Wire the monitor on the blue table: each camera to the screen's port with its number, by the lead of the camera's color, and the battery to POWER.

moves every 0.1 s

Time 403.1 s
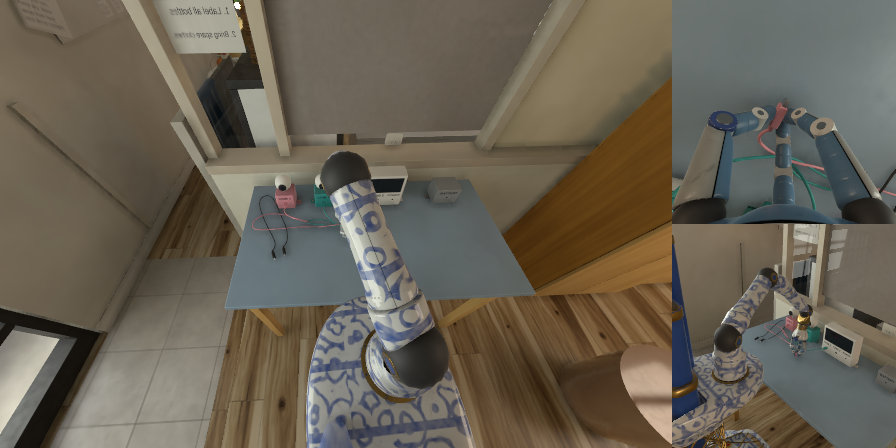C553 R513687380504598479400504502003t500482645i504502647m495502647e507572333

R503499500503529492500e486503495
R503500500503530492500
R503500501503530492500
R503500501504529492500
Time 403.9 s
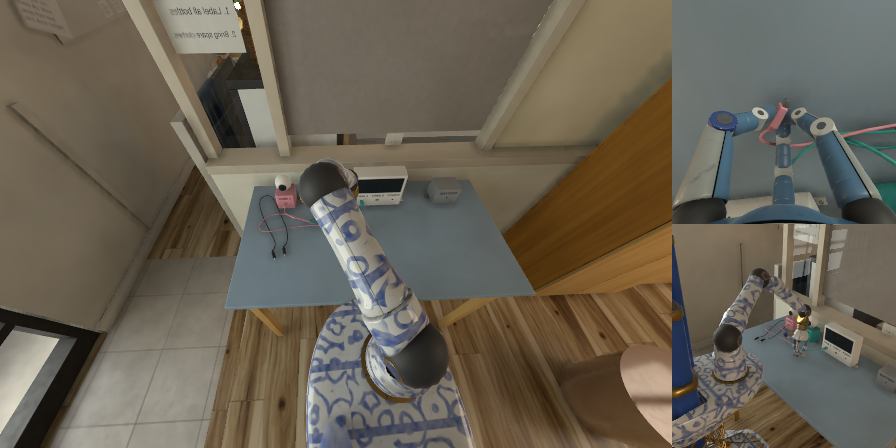C553 R516687380508598483443518580003t500482645i504502647m495502647e497575329

R503500500505530493500
R503500500505530494500
R503500501505530494500
R503499501505530494500
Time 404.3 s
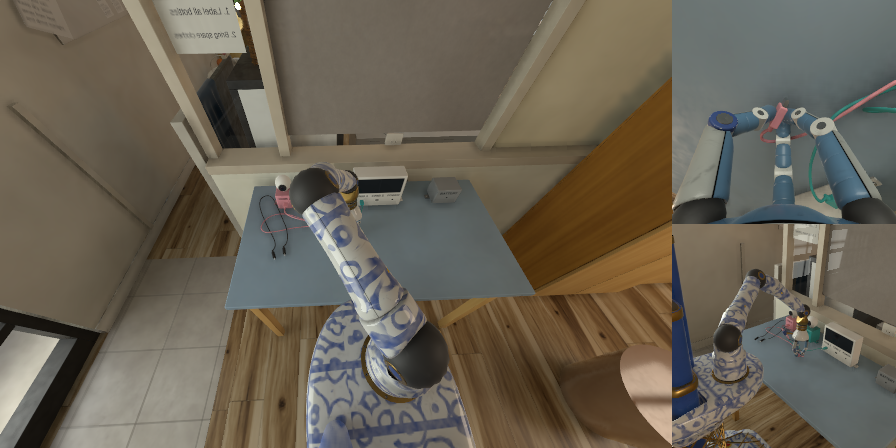C553 R518687381511598486486515598003t500482645i504502647m495502647e492577328

R502500500505530494500e487509495
R503500500506530494500
R503499500506529495500
R503499500506529495500
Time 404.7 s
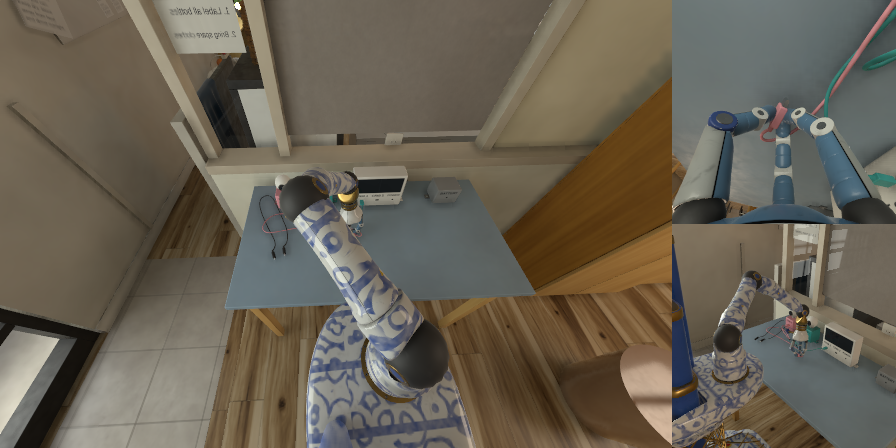C553 R519687381513599489531506595003t500482645i504502647m495502647e487579325

R503500500506530495500
R502500500506530495500e489509495
R503500500507530495500
R503500500507530496500
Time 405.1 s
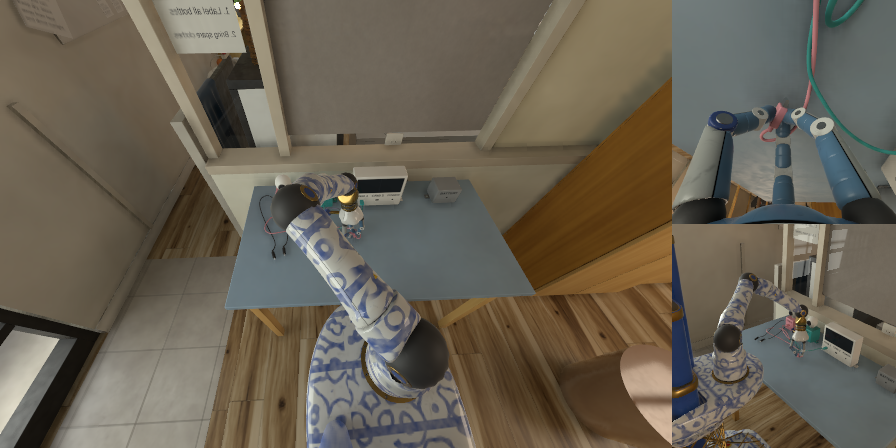C553 R520687381516598492570495571003t500482645i504502647m495502647e483583323

R503499500507530496500e490510495
R503500501507530496500
R503500501507530496500
R503500500508530496500
